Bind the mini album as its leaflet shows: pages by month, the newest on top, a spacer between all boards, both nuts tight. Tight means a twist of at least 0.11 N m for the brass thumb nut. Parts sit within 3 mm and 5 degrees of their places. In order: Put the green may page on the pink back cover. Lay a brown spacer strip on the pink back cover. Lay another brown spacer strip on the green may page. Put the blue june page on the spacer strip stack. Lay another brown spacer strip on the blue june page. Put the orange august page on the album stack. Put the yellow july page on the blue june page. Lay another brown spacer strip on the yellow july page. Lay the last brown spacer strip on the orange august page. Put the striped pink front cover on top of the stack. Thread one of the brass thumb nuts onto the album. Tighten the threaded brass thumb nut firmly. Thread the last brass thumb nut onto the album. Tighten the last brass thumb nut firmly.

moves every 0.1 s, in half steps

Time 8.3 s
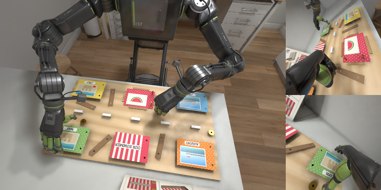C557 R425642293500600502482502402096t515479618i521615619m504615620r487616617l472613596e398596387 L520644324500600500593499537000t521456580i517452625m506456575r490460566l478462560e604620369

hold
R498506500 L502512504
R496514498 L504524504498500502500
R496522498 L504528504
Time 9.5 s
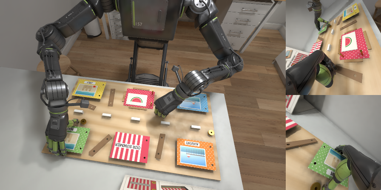C557 R424652293500600502482502402096t515479618i521615619m504615620r487616617l472613596e399601387 L521651324499600500593501537000t521456580i517452625m506456575r490460566l478462560e605623372

hold
Rt502500501i501498502m500498502r499498502
Rt501505503
Rt500509504
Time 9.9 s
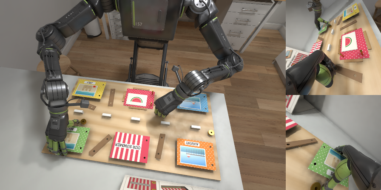C557 R424652293500600502482502402096t516481620i522614621m504614622r487615618l472613596e399601387 L521651324499600500593501537000t521456580i517452625m506456575r490460566l478462560e605623372

Rt496504502m500498502r500498501
Rt495509503m500498502r500499501
Rt494511503
Rt495511503m500499501
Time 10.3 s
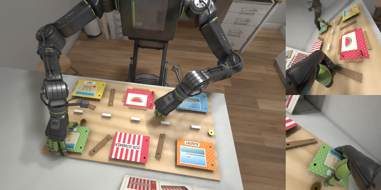C557 R424652293500600502482502402096t510492623i522613621m504612624r487613619l472613596e399601387 L521651324499600500593501537000t521456580i517452625m506456575r490460566l478462560e605623372

Rt497510503r500501500
Rt497511502
Rt497511502i499498501
Rt497511502i499498501r501498501
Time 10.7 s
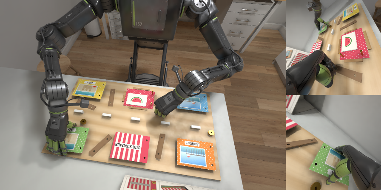C557 R424652293500600502482502402096t506496624i522616620m504613624r486616619l472613596e399601387 L521651324499600500593501537000t521456580i517452625m506456575r490460566l478462560e605623372

Rt499510502m500498501r501497501
Rt499510502i499495502m500497501r501496501
Rt501510502m500496501r500496502
L500500502
hold
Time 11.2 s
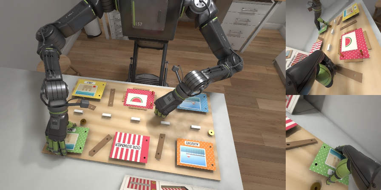C557 R424652293500600502482502402096t507496624i521614620m504612625r487615619l472613596e399601387 L521651324499600500593501537000t521456580i517452625m506456575r490460566l478462560e605623372

L500500502
L500502502
hold
L500502500i500501500
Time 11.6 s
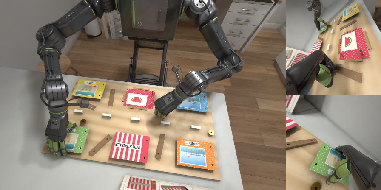C557 R424652293500600502482502402096t507496624i521614620m504612625r487615619l472613596e399601387 L521652324499600499593501537000t521456580i517452625m506456575r490460566l478462560e605623372

L497502492
L494500485
L492498479i499498501
L492500477
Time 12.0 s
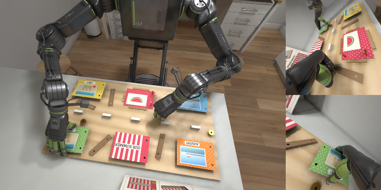C557 R424652293500600502482502402096t507496624i521614620m504612625r487615619l472613596e399601387 L519652321499600500593501537000t521456580i518454624m506456575r490460566l478462560e603623370

L495500486
hold
Li499496501
hold
L500498502
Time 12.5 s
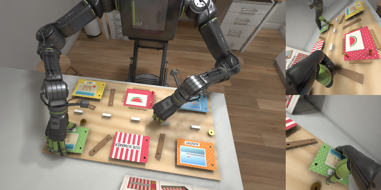C557 R424652293500600502482502402096t507496624i521614620m504612625r487615619l472613596e399601387 L519652319499600500593501537000t521456580i518454624m506456575r490460566l478462560e601623369

L500492502i499494502
L500482502i499494502
L500462500i500500501
L500448500500496500500
